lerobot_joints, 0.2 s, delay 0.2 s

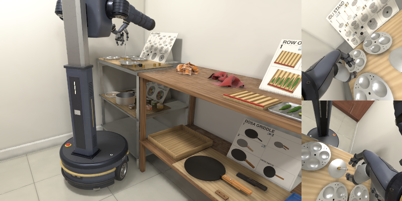R joints 73 19 -65 84 92 -98 -66, 504 -37 1050, 17 -20 -97, -62 74 -26, 29, tips 16 24 124, 23 69 126, 6 68 125, -10 40 66, -21 39 59. L joints 67 29 -66 80 64 -61 6, 649 86 1000, 0 0 -100, -77 64 0, 21, tips 15 -29 124, 24 -65 125, 6 -65 125, -10 -40 66, -21 -39 59. Torso joints 771. Base. Camera -1289 -903 1168, 90 30 -33, 33 -94 2
{"right_j1.pos": 72.8, "right_j2.pos": 18.6, "right_j3.pos": -65.4, "right_j4.pos": 83.9, "right_j5.pos": 91.9, "right_j6.pos": -98.1, "right_j7.pos": -66.5, "right_grip.pos": 30, "right_thumb_x.pos": 15.6, "right_thumb_y.pos": 24.5, "right_thumb_z.pos": 123.6, "right_index_x.pos": 23.1, "right_index_y.pos": 69.0, "right_index_z.pos": 125.8, "right_middle_x.pos": 6.4, "right_middle_y.pos": 68.1, "right_middle_z.pos": 125.3, "right_ring_x.pos": -9.7, "right_ring_y.pos": 40.2, "right_ring_z.pos": 66.0, "right_little_x.pos": -21.3, "right_little_y.pos": 38.8, "right_little_z.pos": 59.2, "left_j1.pos": 66.5, "left_j2.pos": 29.0, "left_j3.pos": -65.8, "left_j4.pos": 79.7, "left_j5.pos": 64.1, "left_j6.pos": -60.6, "left_j7.pos": 5.6, "left_grip.pos": 21, "left_thumb_x.pos": 15.0, "left_thumb_y.pos": -29.2, "left_thumb_z.pos": 124.4, "left_index_x.pos": 23.7, "left_index_y.pos": -64.9, "left_index_z.pos": 124.9, "left_middle_x.pos": 6.1, "left_middle_y.pos": -64.7, "left_middle_z.pos": 125.1, "left_ring_x.pos": -9.8, "left_ring_y.pos": -40.0, "left_ring_z.pos": 66.2, "left_little_x.pos": -21.4, "left_little_y.pos": -39.2, "left_little_z.pos": 59.5, "t1.pos": 771.0, "forward.pos": 0.0, "left.pos": 0.0, "turn_left.pos": 0.0}

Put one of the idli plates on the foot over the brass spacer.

{"right_j1.pos": 71.5, "right_j2.pos": 18.7, "right_j3.pos": -66.0, "right_j4.pos": 83.8, "right_j5.pos": 90.7, "right_j6.pos": -97.0, "right_j7.pos": -67.2, "right_grip.pos": 29, "right_thumb_x.pos": 15.2, "right_thumb_y.pos": 25.4, "right_thumb_z.pos": 124.6, "right_index_x.pos": 23.3, "right_index_y.pos": 68.6, "right_index_z.pos": 125.9, "right_middle_x.pos": 6.3, "right_middle_y.pos": 68.2, "right_middle_z.pos": 125.3, "right_ring_x.pos": -9.7, "right_ring_y.pos": 40.2, "right_ring_z.pos": 66.2, "right_little_x.pos": -21.1, "right_little_y.pos": 38.6, "right_little_z.pos": 58.8, "left_j1.pos": 66.5, "left_j2.pos": 28.9, "left_j3.pos": -65.8, "left_j4.pos": 79.6, "left_j5.pos": 64.0, "left_j6.pos": -60.7, "left_j7.pos": 5.6, "left_grip.pos": 22, "left_thumb_x.pos": 14.7, "left_thumb_y.pos": -29.1, "left_thumb_z.pos": 124.8, "left_index_x.pos": 23.8, "left_index_y.pos": -64.9, "left_index_z.pos": 124.9, "left_middle_x.pos": 6.1, "left_middle_y.pos": -65.2, "left_middle_z.pos": 125.4, "left_ring_x.pos": -9.8, "left_ring_y.pos": -40.0, "left_ring_z.pos": 66.6, "left_little_x.pos": -21.0, "left_little_y.pos": -39.1, "left_little_z.pos": 59.5, "t1.pos": 770.9, "forward.pos": 0.0, "left.pos": 0.0, "turn_left.pos": 0.0}
